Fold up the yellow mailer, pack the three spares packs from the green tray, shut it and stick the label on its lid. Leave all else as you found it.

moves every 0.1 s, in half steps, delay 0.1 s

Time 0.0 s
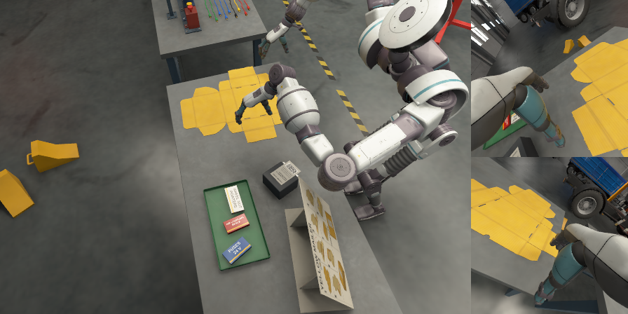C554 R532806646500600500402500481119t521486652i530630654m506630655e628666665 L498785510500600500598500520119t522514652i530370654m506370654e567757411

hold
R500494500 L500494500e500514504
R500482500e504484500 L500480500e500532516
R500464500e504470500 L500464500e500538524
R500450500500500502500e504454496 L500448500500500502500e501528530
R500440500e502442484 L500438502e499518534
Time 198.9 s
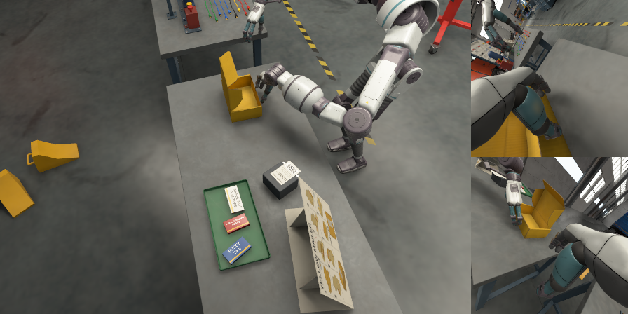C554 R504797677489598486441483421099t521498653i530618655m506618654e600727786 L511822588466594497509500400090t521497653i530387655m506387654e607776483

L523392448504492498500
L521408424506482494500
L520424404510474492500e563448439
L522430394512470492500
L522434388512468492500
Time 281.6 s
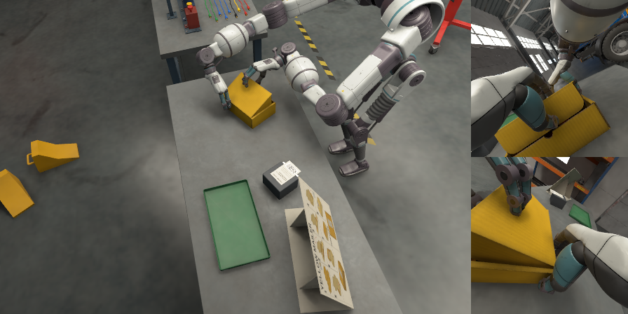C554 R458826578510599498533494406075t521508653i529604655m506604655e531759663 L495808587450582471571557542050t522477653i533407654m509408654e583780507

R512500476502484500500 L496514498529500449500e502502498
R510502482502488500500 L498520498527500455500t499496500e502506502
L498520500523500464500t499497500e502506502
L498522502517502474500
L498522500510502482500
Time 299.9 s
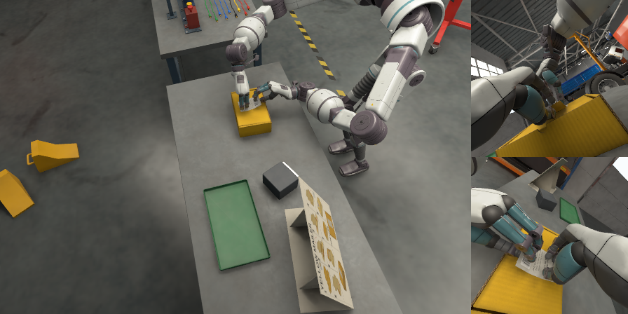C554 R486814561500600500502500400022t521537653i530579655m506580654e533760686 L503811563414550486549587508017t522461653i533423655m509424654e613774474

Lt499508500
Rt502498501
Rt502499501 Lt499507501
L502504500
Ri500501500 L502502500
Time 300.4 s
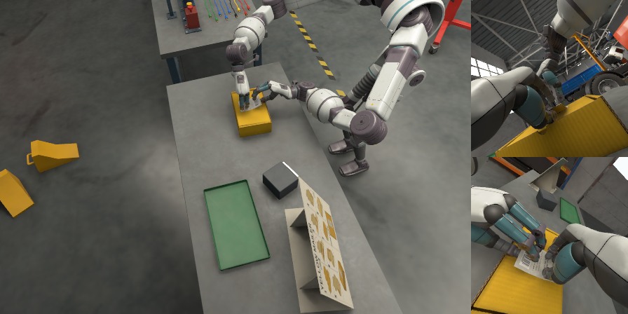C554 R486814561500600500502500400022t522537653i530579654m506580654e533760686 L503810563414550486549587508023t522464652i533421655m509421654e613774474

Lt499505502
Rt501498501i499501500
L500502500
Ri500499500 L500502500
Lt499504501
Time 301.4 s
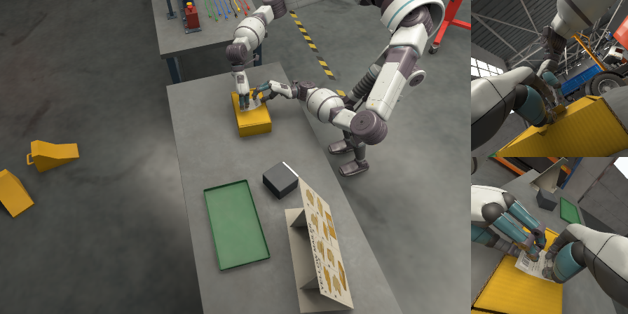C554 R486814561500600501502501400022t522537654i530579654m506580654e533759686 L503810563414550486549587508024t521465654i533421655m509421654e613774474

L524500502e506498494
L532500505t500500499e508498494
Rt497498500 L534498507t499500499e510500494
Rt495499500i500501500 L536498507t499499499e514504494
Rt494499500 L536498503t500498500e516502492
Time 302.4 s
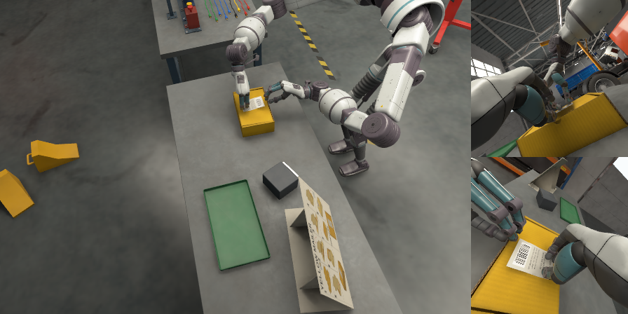C554 R486814561500600500502500400016t522541652i530576654m506578654e533760686 L521809558416553490553585507022t521464654i533421655m509421654e627767463

R498510502500500500500t500502500i500499500 L536492399500512490500e603416434
Rt499498501 L532488377500512488500e621402434
R500508502t499497501i500503501m500501501 L530490379502512486500e621408448
Rt499495502i500504501 L518492418
Rt499494502m500502501 L507498468
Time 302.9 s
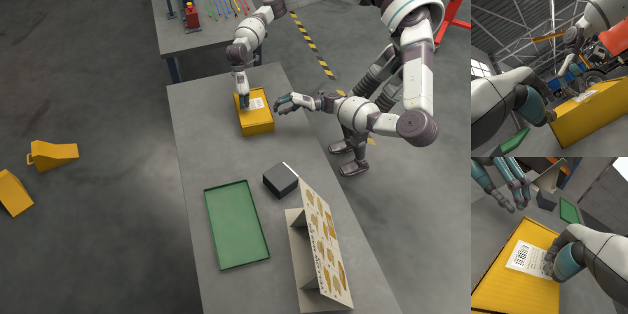C554 R486815561500600500502500400008t523546651i530573653m506576653e533760687 L529807534420560497560580502022t522463654i533421655m509421654e650750451

Ri500504501
Rt500494502
hold
hold
hold
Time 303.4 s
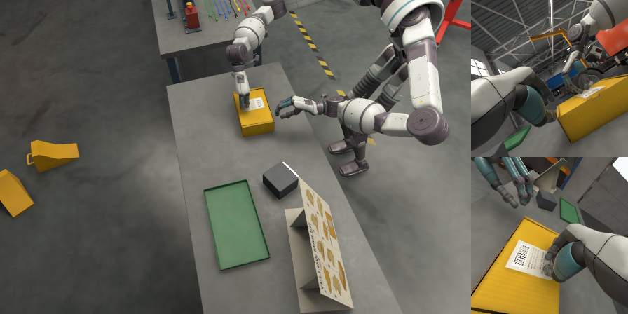C554 R486814561500600500502500400012t522544652i530576654m506578654e533760686 L530807531421561498561579502022t522463654i533421655m509421654e654747450

Rt499494501 L496502500
Ri500502501
hold
hold
R510494504
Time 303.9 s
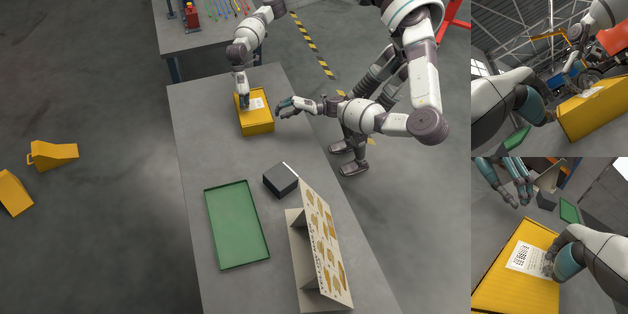C554 R486814561500600500502500400015t522542652i530577654m506578654e533760686 L530807531421561498561579502022t522463654i533421655m509421654e654747450

R522482504500498500500i500502500
R538482501500496500500
R544496501500494500500t500498501i500501500m500501501
R534516501
R512524500t500499500
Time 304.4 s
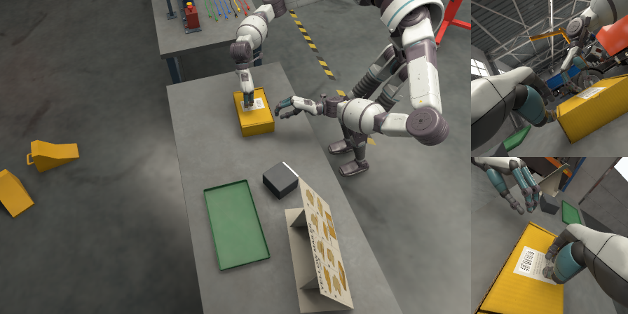C554 R493812561500600500504500400020t521538653i530579654m506578654e533760689 L530807531421561498561579502022t522463654i533421655m509421654e654747450

R500516500
R500500500e498492502
R516488504
R532480507
R534490507
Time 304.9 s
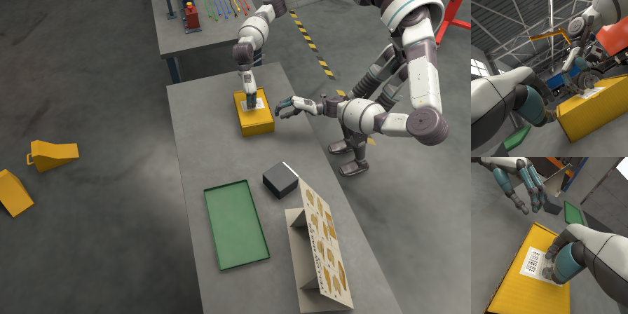C554 R495814562500600500505500400022t521537653i530579655m506579655e534760691 L530807530421561498561579502022t522463654i533421655m509421654e654747450

R526510507
R514522504
R504518500
R498498498
R504482500
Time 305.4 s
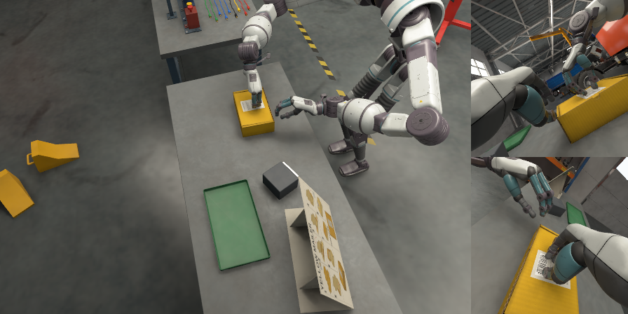C554 R501815563500600500505500400022t522537653i530579655m506579655e535761694 L530807531421561498561579502022t522463654i533421655m509421654e654747450

R524480504
R544490509
R538510509
R516522504e504504506
R500522500 L500500498
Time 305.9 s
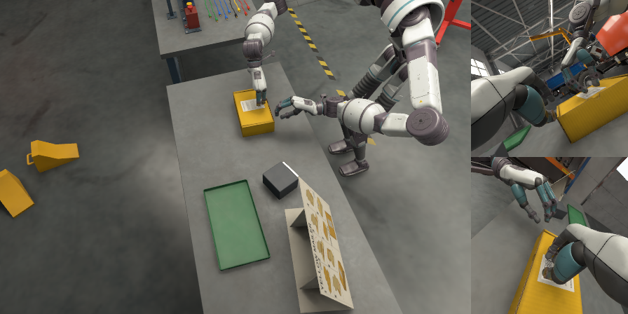C554 R507812564500600500505500400022t521537653i530579655m506579655e535761697 L530807531421561498561579502022t522463654i533421655m509421654e654747450

R498514498
hold
hold
R500484500t500497500i500503500m499504500 L500492484498506494500t500503500i501497500m500497500
R500462504t500492500i500507500m499509499 L501484466498510488500t500506500i501493500m500493500
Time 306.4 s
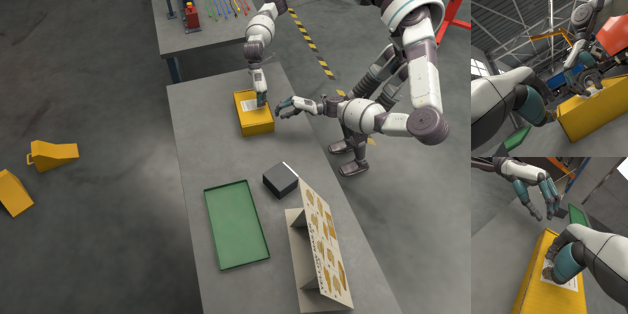C554 R508815564500600500505500400022t521536653i530579655m506579655e536761697 L530807530421561498561579502022t522463654i533421655m509421654e654747450

R500434520t500489500i500510500m500511499 L503474454498512486500t500509500i500491500m500491500
R503424542t500489500i500511500m500511500 L505476456500514486500t500510500i500490500m500490500
R503422568500504500500t500490500i500511500m500510501e507458566 L505476458500514486500t500511500i500489500m500489500
R500430590498510500500t500492500i500509500m500508500e516460588 L503478458498512486500t500510500i500490500m500490500
R496446608496520500500i500505500e534470611 L503476458498512486500m500494500
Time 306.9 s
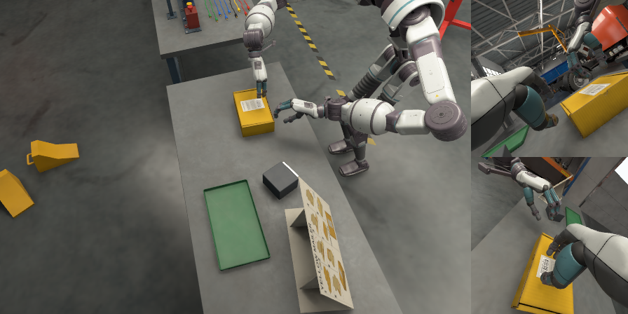C554 R508800571499600499504499400050t521523653i530593655m506594654e536755705 L531802521429570505569572494047t521476654i534408655m509408654e666736447

R496466620494528500500m500502500e550480623 L503476458498512486500
R496474626494532500500e562480625 L503476458498512486500
R498476626494532500500e570478623 L503478458500514486500
R496474624494530500500e576474618 L501478456500514486500
R496476616494530500500e576472606 L501480458498512486500
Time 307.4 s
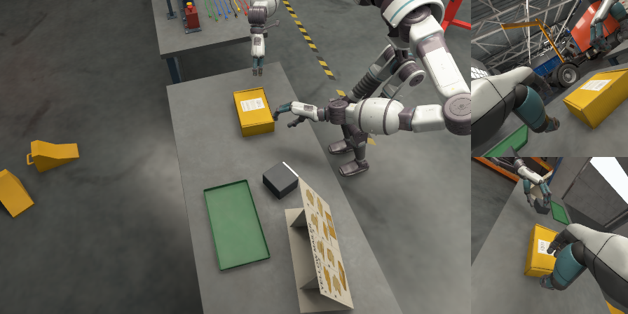C554 R507789604497600494478493403060t521518653i530598655m506599655e553747741 L532796509440579512577562484060t521482654i534402655m509402655e678727446

R497486574496520498500 L501486474
R499496528
R498502500
hold
hold
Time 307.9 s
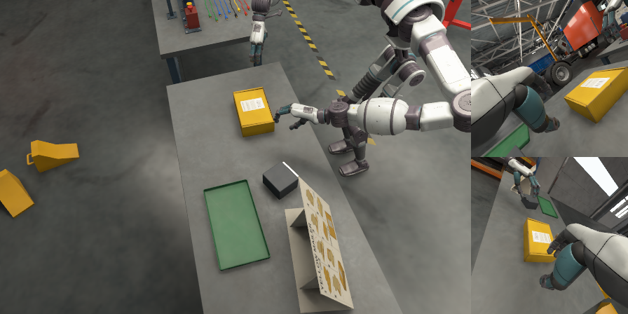C554 R507786617497600491467491406060t521518653i530598655m506598655e559744750 L533794505444582514579557480060t521482654i534402655m509402655e680726446

hold
L502496502
L502496504
R500500500
hold
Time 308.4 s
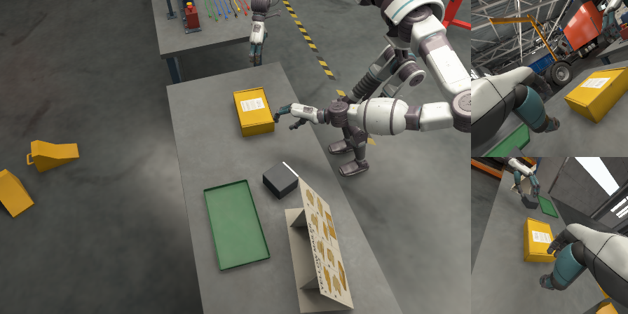C554 R507786617497600492467491406060t521518653i530598655m506598655e559744749 L533794505444582513579558480060t521482654i534402655m509402655e680726446

hold
hold
hold
hold
hold
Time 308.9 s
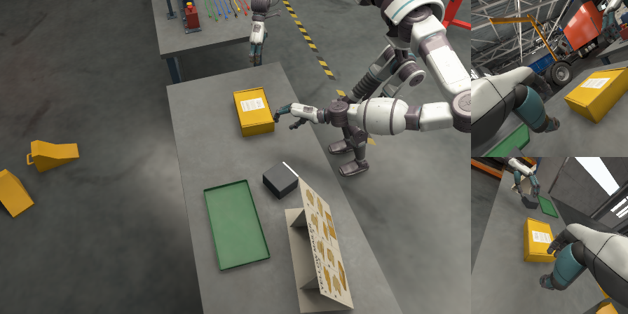C554 R507786617497600492467491406060t521518653i530598655m506598655e559744749 L533794505444582514579558480060t521482654i534402655m509402655e680726446

hold
hold
hold
hold
hold
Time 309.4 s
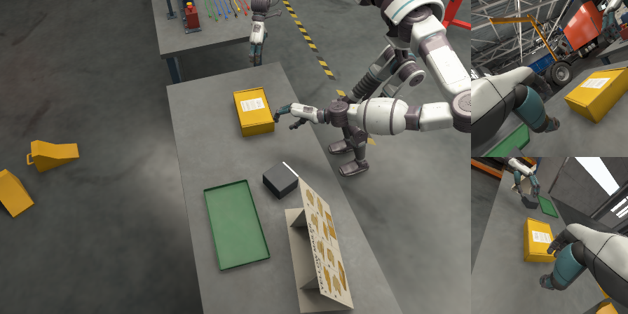C554 R507786616497600492467491406060t521518653i530598655m506598655e559744749 L532794505444582514579558480060t521482654i534402655m509402655e680726446

done
